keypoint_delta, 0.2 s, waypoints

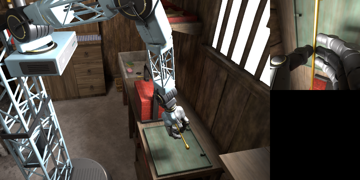R 229 763 736, 35 94 6, -92 35 -18, 2, tips 0 -15 175, 30 10 178, 0 10 178, -30 10 178. Base. Camera 937, -1 56 83, 100 1 0

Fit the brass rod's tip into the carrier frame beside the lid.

R456477504498500500507497502t500521490i500489495m500490495r500488495 B500500500
